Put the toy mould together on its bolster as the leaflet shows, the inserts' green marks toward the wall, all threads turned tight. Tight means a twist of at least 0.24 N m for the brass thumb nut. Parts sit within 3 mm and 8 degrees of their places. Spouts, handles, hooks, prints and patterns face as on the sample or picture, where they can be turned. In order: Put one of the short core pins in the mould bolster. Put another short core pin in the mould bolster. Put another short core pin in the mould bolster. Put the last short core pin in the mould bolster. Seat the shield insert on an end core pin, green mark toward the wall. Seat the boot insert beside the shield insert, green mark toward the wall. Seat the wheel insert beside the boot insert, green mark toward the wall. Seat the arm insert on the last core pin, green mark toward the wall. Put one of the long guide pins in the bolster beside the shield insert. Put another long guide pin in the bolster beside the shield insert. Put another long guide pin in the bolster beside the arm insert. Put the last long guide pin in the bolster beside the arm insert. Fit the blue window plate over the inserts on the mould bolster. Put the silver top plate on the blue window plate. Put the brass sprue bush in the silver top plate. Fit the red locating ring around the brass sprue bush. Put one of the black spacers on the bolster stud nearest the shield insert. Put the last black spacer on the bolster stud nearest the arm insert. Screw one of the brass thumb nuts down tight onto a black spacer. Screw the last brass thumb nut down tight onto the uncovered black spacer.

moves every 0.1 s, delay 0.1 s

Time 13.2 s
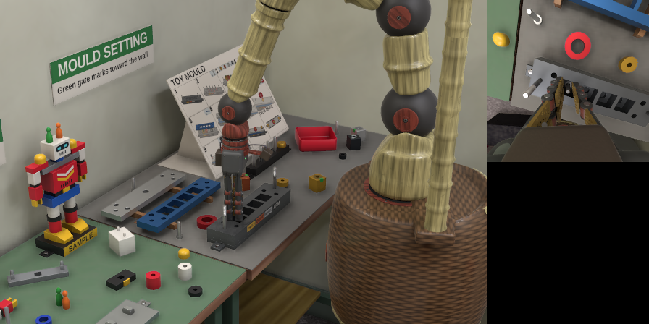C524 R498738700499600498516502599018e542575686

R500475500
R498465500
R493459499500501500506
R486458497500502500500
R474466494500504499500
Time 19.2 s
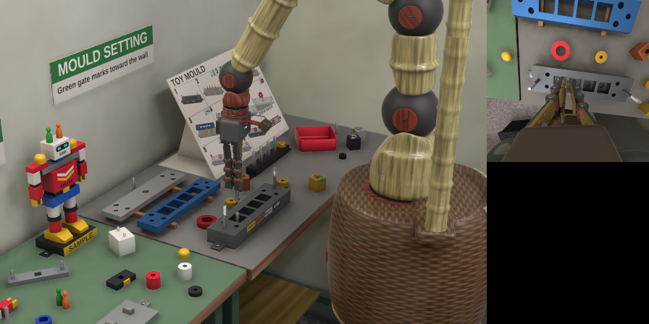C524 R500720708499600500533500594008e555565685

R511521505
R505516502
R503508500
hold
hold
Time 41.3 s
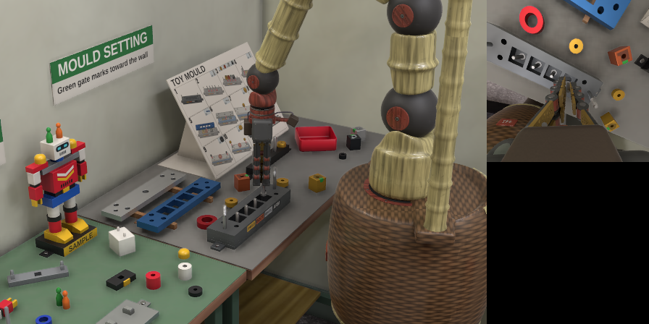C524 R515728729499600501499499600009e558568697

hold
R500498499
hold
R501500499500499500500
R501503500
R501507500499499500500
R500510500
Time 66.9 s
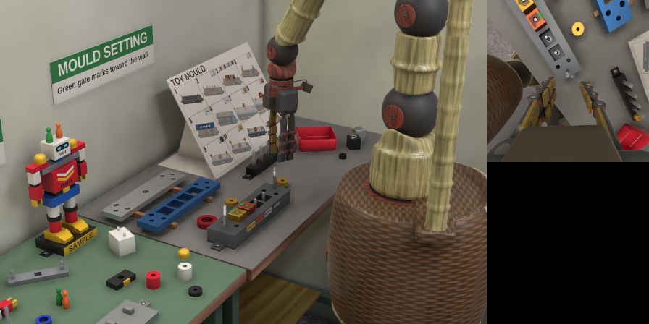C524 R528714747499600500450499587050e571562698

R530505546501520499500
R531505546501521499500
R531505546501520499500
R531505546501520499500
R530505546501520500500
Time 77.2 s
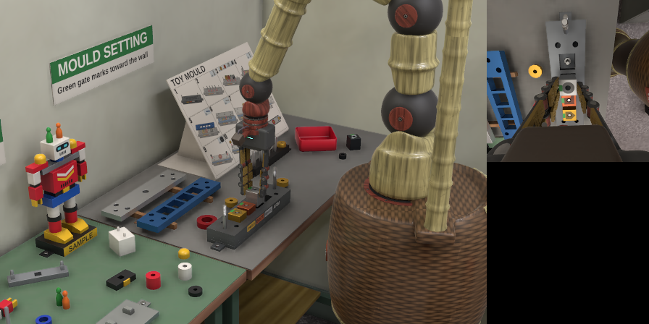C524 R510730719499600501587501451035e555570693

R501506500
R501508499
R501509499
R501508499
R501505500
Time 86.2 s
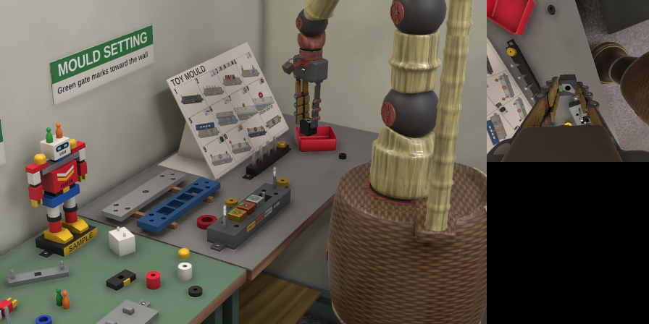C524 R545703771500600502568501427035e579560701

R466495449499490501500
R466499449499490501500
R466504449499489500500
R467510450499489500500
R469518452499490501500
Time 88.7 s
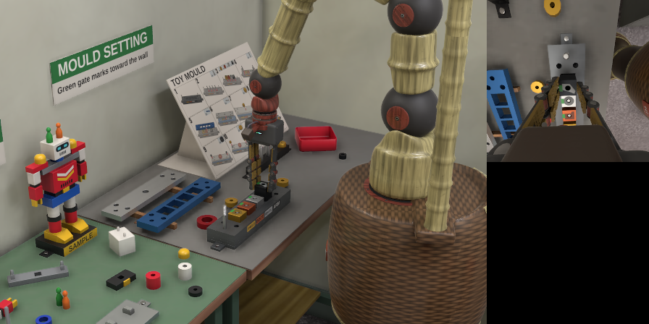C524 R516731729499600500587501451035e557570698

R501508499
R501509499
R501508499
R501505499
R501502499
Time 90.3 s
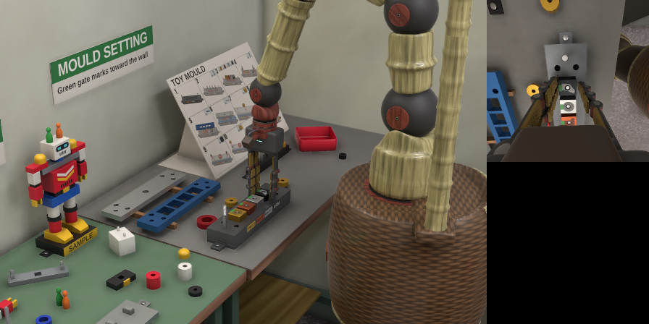C524 R516735729499600500587501451043e555573700

R500464503500499500500
R499458512500498500484
R499458523500498499500
R497465537500497499500
R496477549500496499500
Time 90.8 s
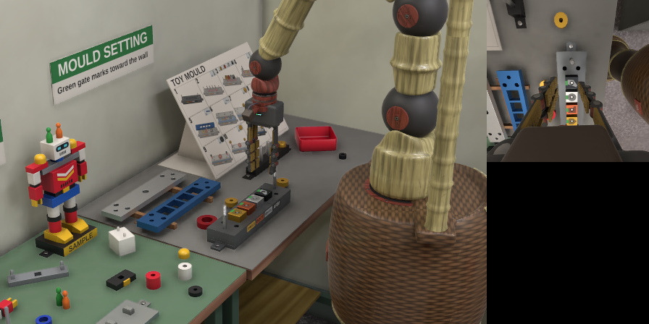C524 R515718735499600501588501453041e563565695

R495490556500495500500
R495499558500495500500
R496505557501495500500
R496507556501496500500
R496510554501496500500
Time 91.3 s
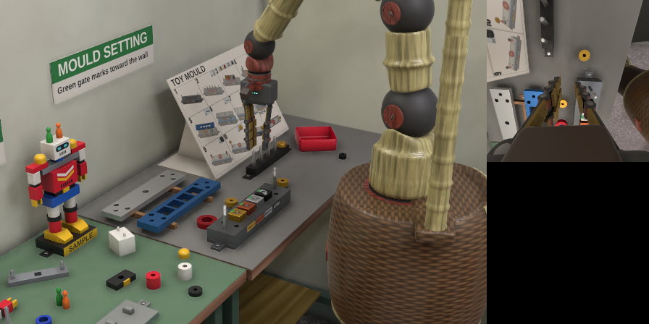C524 R512716766500600500592500461027e560571711

R496512551501496500500
R497516544502496500500
R498518534502497500500
R499518522
R499514510501499501500
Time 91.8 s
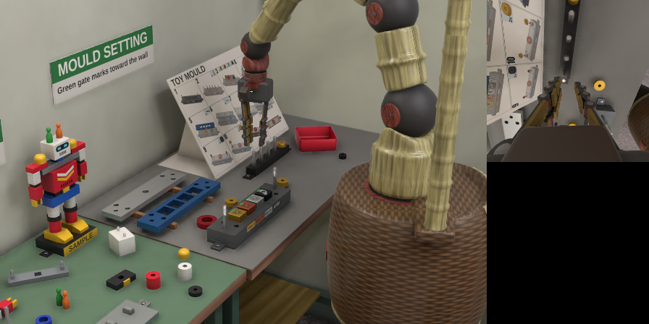C524 R511724786500600500594500466027e556580724

R500509502501499501500
hold
hold
hold
hold
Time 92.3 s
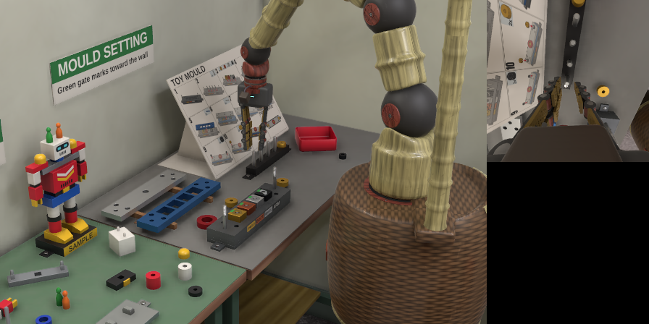C524 R510727787499600501594501467027e554583727

R500502500
R500506500
R501509499500500499500
R501510499
R501510498
R501508498500500500473
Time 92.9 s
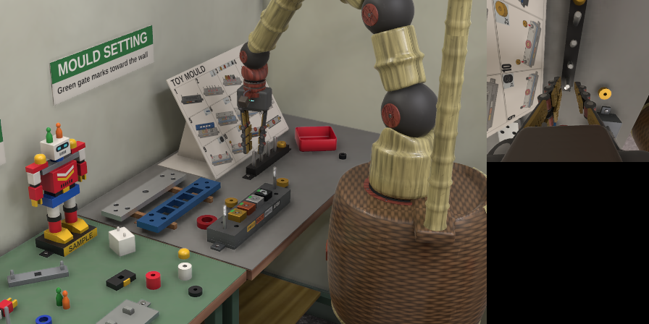C524 R510731788500600501594500467027e553586729

R501504498
R501501499
hold
hold
hold
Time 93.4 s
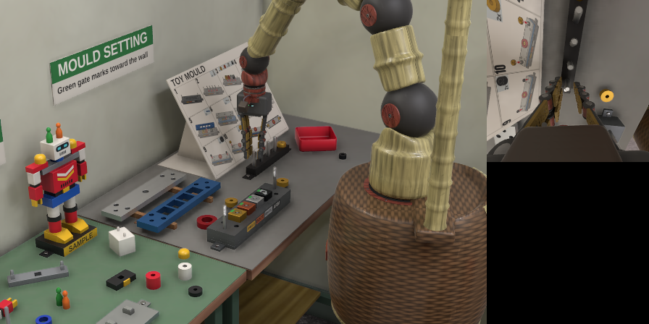C524 R510734788500600500594500467021e552587730

hold
hold
R501490499
R501482498
R500475495
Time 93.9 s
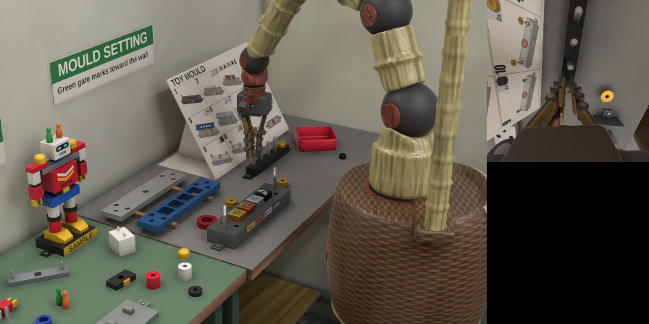C524 R510733788500600500594500467009e552587730

R499477487
R495480474
R492485460500500500500
R490488450
R489490445
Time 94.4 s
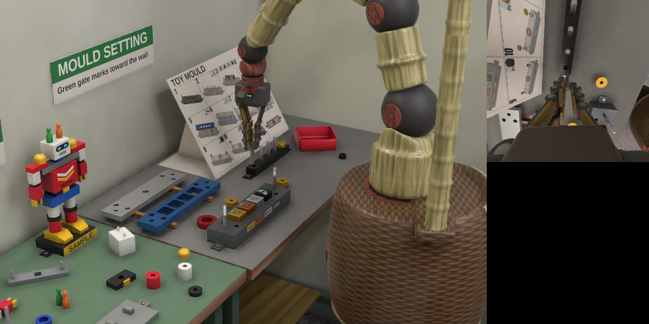C524 R508724779500600501594500467009e554579721

R489491444
R489492444
R490492444
R489491444
R489491443
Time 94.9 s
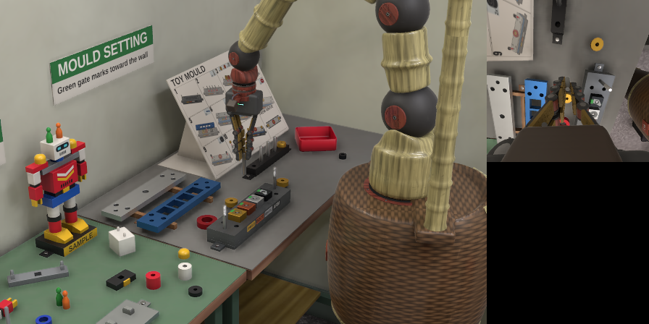C524 R502720751500600502594500467009e554571705

R489491443
R489491443
R489491443
R489493443
R489496444
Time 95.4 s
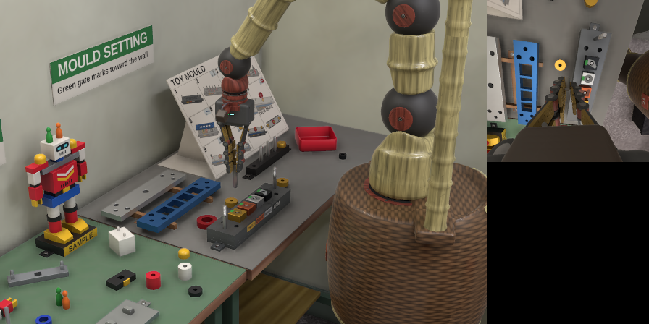C524 R497716723500600502594501467009e555566690

R489501446
R489505450
R492511461498500500500
R494516473
R497517486
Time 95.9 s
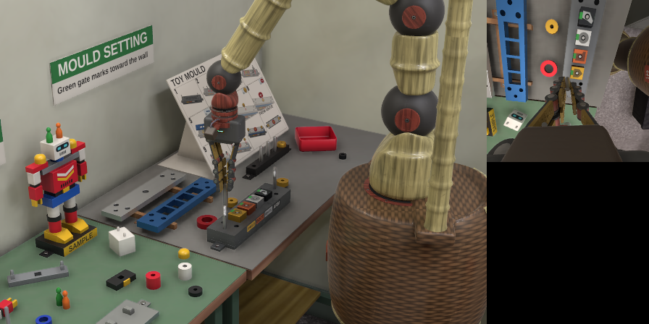C524 R491719696501600501594500467009e551567679

R499513494
R501506499
hold
hold
hold
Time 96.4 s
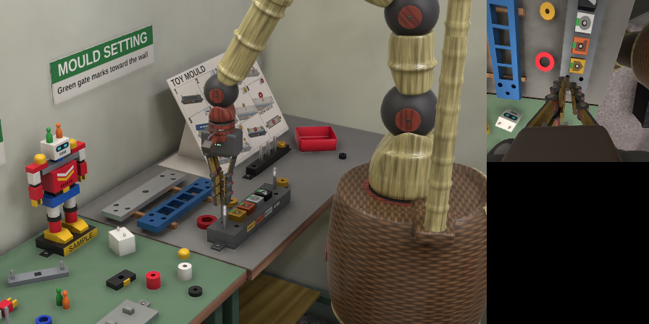C524 R491724693500600500594500467009e549568679

hold
R501499501
R501499502
hold
hold
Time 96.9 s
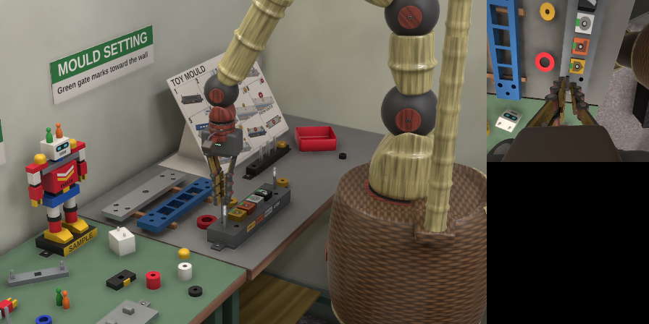C524 R490724694500600500594500467009e549569679

hold
R501501500
R501503500500499500500
R502506500
R501507500
R501510500
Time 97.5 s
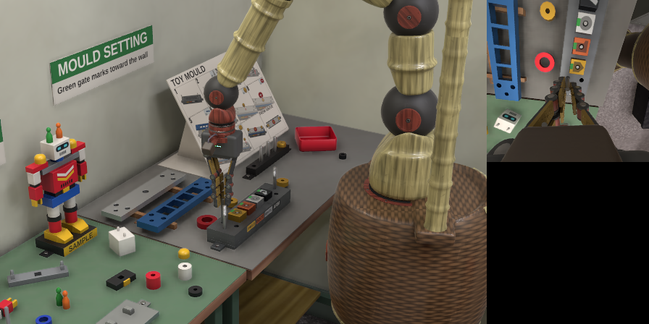C524 R490726694500600500595500468009e547569680

R501512500
R501515500
R501515500
R501513500
R502509500
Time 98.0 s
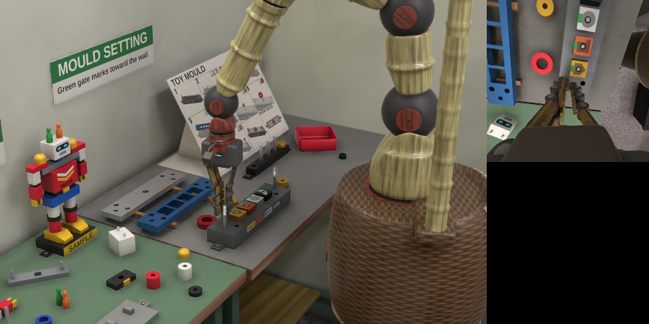C524 R491732694500600500595500468009e543573681

R502502500
R502498500
hold
R501497500
hold
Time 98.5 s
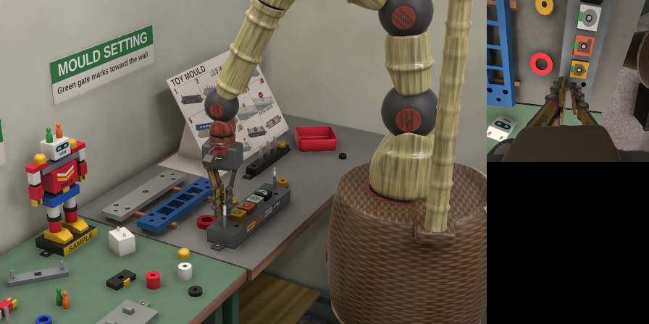C524 R491733694500600500595500468009e543574681

hold
R501500500
R501502500500500500512
R501501500
R501498500
R501489500
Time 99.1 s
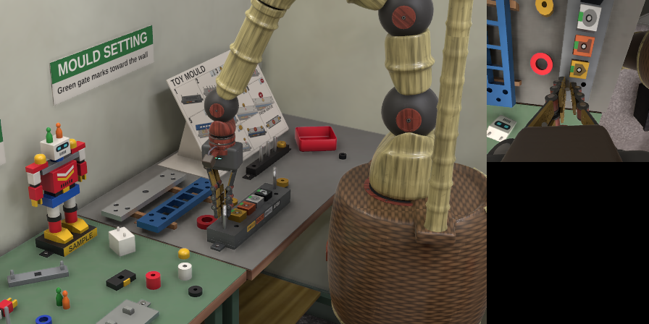C524 R491733694500600500595500468009e542574681

R502480501
R503473507500499500500
R506474516500497500506
R509478532501494500500
R513486546502491499500
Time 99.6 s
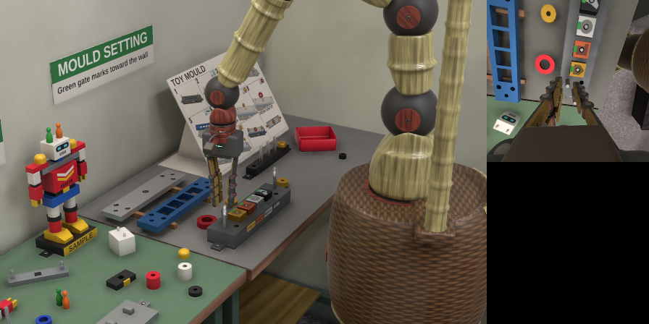C524 R492723697500600500596500471027e550568682

R514492557502490499500
R515496560502489499500
R516498560503489500500
R516498559503488500500
R516498559503488500500
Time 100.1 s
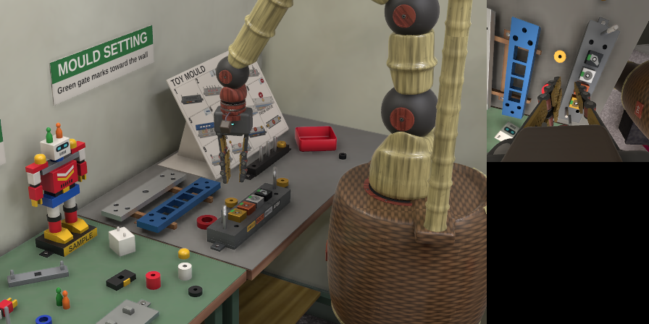C524 R498721726500600503599500488027e554568693

R516499559503488499500
R515498559504488500500
R516499559504488500500
R516498559504489500500
R516499558503489500500
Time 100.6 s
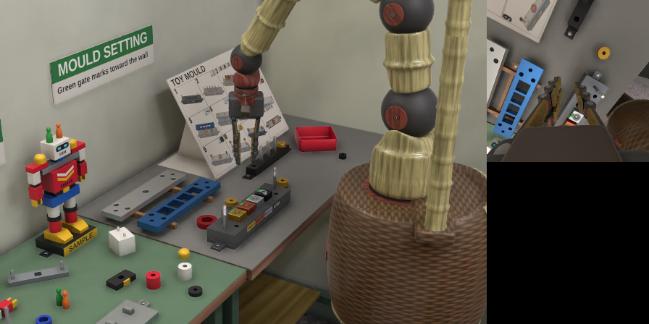C524 R505720752499600507600501507027e556570704

R515498559503488500500
R515498559503488500500
R515501557503489500500
R514504553503490501500
R511509544503491501500
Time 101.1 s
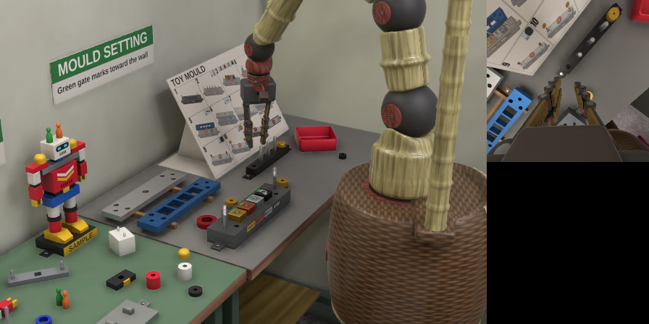C524 R512720782497600510597500526027e558575718

R509513533503493501500
R506514518502496500500
R503512508
R500506501501499500500
R501502499
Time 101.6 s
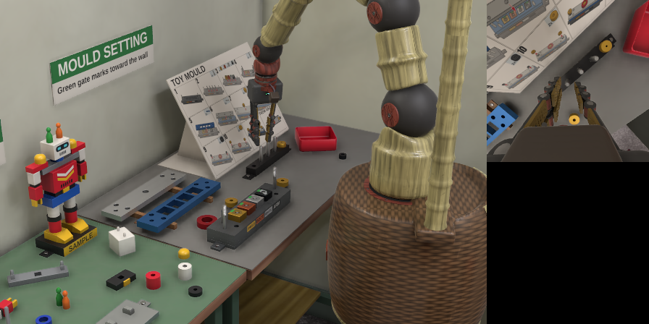C524 R516727797495599511594500535027e558582728

R501498499
hold
hold
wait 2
R500498498
R501498497
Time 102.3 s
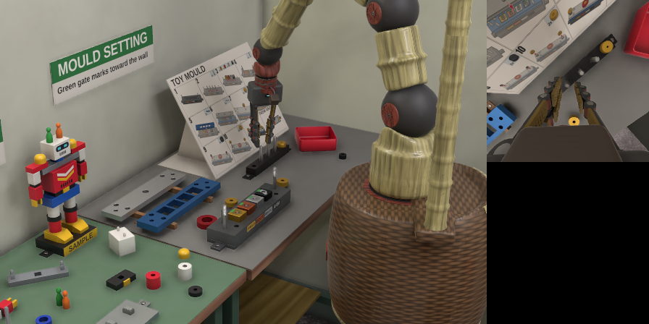C524 R516727797495599512593500536027e558582728

hold
hold
hold
R501501499
R501504499
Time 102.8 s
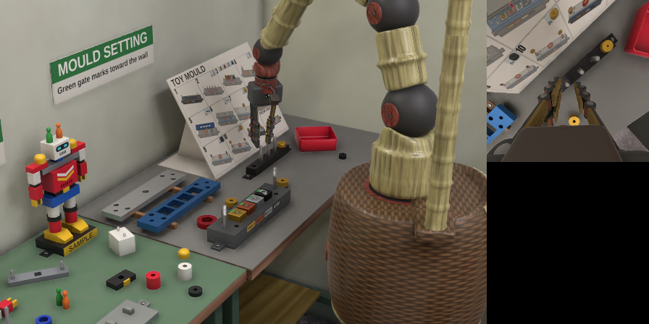C524 R516728797495599512593500536027e558582728

R501508499
R500509499
R500508499
R501506499501500500473
R501503499
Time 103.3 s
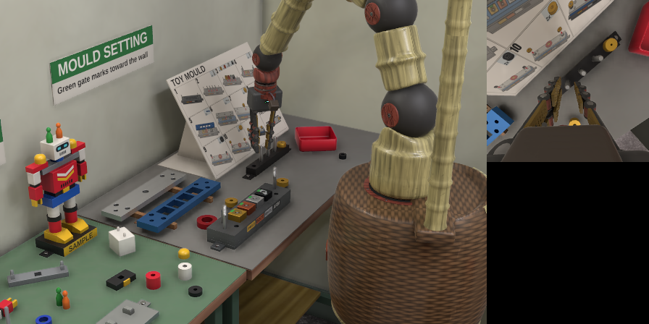C524 R516732797495599512593500536027e557585730

R501501499
R500499499
hold
hold
R501498499
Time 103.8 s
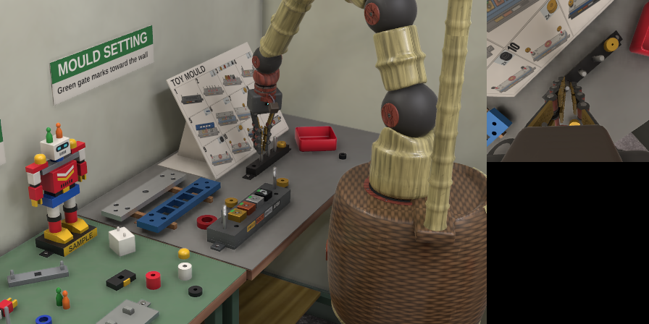C524 R515733797496599512593500536010e557585730

hold
hold
R501490499
R501481498
R500473496500498500500
